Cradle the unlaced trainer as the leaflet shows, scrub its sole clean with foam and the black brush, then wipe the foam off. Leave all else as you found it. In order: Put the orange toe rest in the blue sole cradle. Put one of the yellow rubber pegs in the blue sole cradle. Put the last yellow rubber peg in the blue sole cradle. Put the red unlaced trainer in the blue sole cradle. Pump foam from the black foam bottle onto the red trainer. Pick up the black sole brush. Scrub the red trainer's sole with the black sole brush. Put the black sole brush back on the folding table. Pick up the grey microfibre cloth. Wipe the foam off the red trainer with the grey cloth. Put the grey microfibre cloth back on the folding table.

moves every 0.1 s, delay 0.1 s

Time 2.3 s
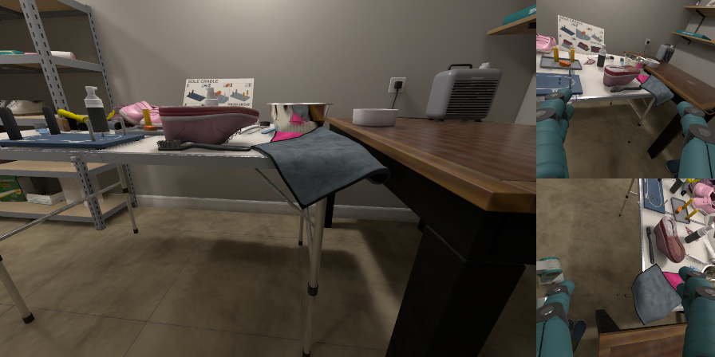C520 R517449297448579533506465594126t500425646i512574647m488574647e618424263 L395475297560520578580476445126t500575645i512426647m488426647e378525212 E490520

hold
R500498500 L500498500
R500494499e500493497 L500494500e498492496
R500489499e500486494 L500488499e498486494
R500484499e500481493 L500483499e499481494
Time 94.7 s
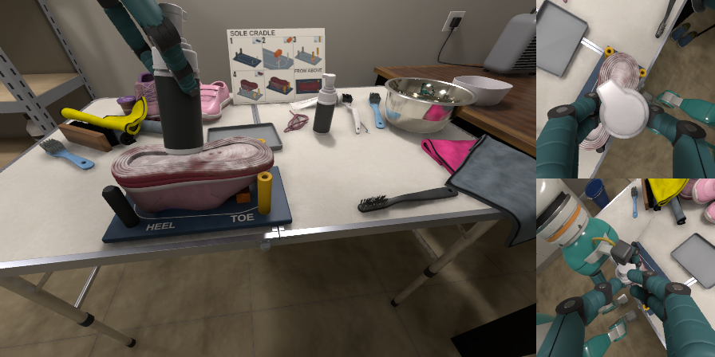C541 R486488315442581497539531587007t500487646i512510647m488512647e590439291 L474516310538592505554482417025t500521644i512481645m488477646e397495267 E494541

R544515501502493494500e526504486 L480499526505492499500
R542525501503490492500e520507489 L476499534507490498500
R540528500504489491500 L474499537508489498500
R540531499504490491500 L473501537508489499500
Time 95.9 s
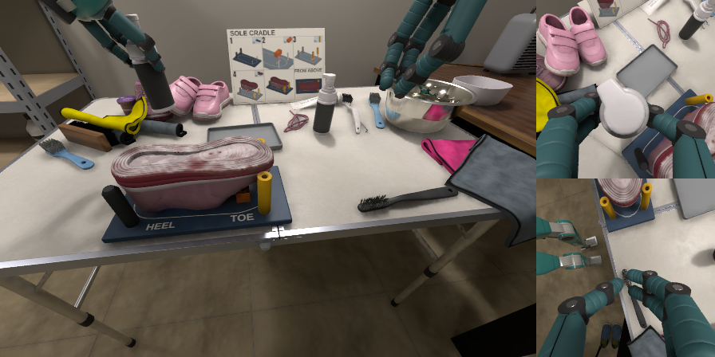C541 R543520314475597493506509599005t500489646i512510647m488510647e615446275 L445522353533582547583498444025t500521644i512481645m488477646e392496262 E494541

R540530499504490491500 L500544499e506522489
R539529499504491491500 L500540499
R539528499504491491500 L500530499
R538529498503490492500 L501523499
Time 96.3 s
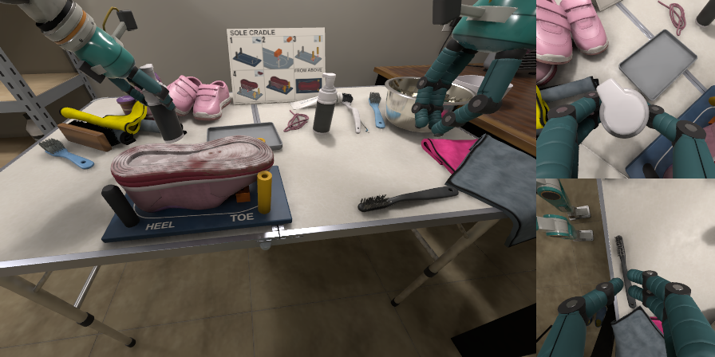C541 R560533314488599496491503600005t500489646i512510647m488510647e620448271 L445540354533581548583499444025t500521644i512481645m488477646e395505259 E494541

R532523499503492493500 L501515500
R522516500503495495500 L500510500
R511508500 L499505499
R504503499500499499500
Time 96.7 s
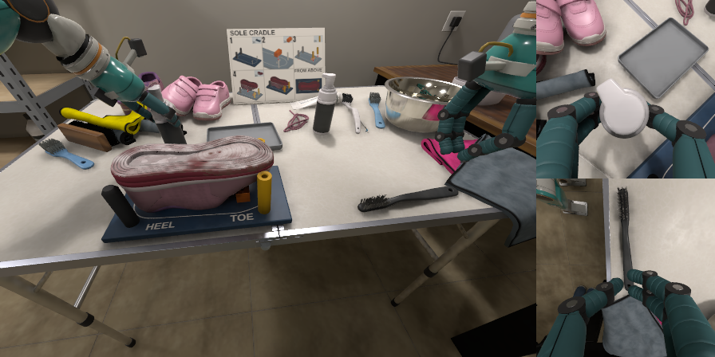C541 R574544314499600500480500598005t500489646i512510647m488510647e623451267 L445548354533581548583499444025t500521644i512481645m488477646e396507257 E494541

L500499500
hold
hold
L500502500
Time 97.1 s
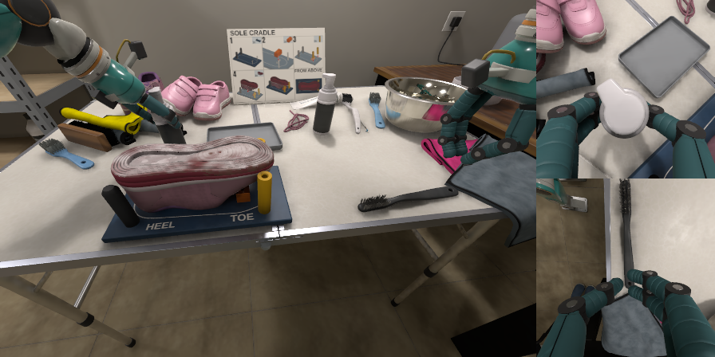C541 R575545313499600500479500598005t500489646i512510647m488510647e623451267 L445548354533581548583499444025t500521644i512481645m488477646e396507257 E494541

L500504500
L500505500
L499506499
L500499499t500481492m500515495
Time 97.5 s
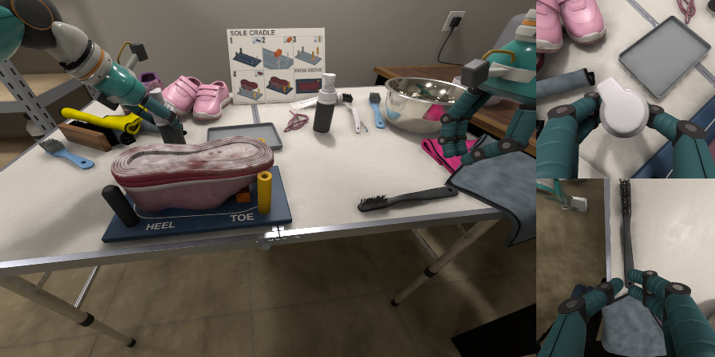C541 R575545313499600500479500598005t500489646i512510647m488510647e623451267 L445549354533581548583499444024t500521644i512481645m488478646e396508257 E494541

L499499499
hold
hold
hold
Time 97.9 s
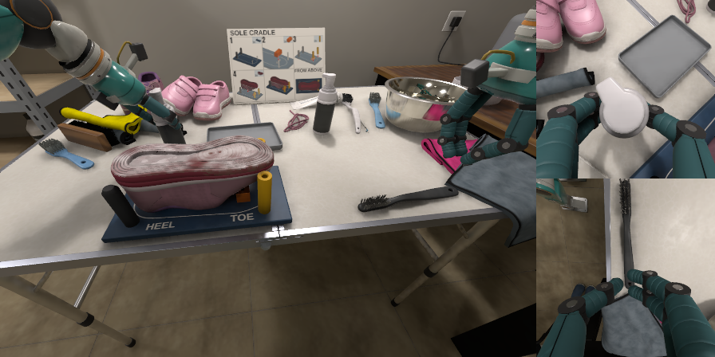C541 R575545313499600500479500598005t500489646i512510647m488510647e623451267 L445549354533581548583499444024t500521644i512481645m488478646e396508257 E494541

hold
Rt500499501i500502501m500501501
Rt500486504i500514504m500514504
Rt500464506i500534505m500534505
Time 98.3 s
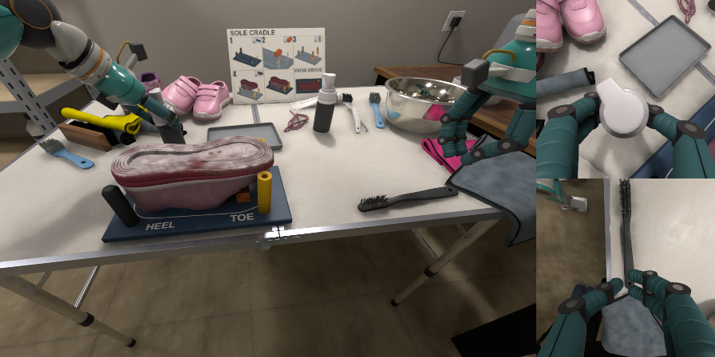C541 R575545313499600500479500598005t500488646i512510647m488511647e623451267 L445549354533581548583499444024t500520644i512481645m488478646e396508257 E494541

Rt500450502i500546503m500546503
Rt500453495i500548496m500547496
Ri500534494m500533494
Rt500485495i500518495
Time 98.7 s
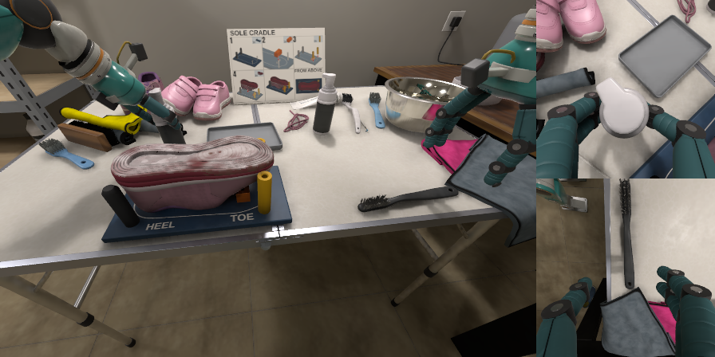C541 R575545313499600500479500598100t500440650i512556652m488556652e623451267 L445549354533581548583499444024t500520644i512481645m488478646e396508257 E494541

hold
Rm500503499
hold
Rt500507500i500494500m500494500 Lt500489496i500508498m500509498
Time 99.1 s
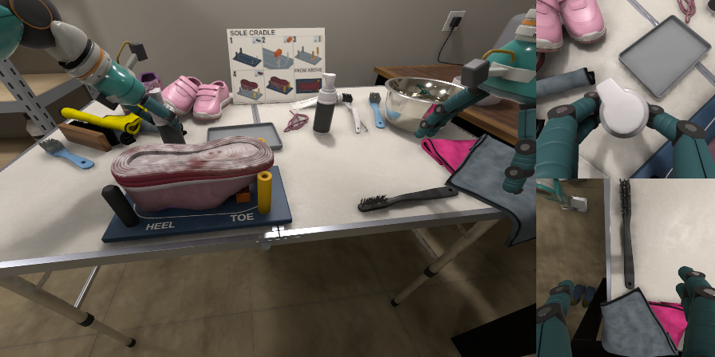C541 R575545313499600500479500598126t500425645i512573647m488573647e623451267 L445549354533581548583499444024t500520644i512481645m488478646e396508257 E494541

Rt500513500i500488500m500488500 Lt500498500i500501500m500502500
Rt500512500m500489500 Lt500501500i500499500m500499500
Rt500509499i500490499m500490499 Lt500502500i500498500m500498500
Rt500506500i500490500m500490500 Lt500503500i500497500m500497500
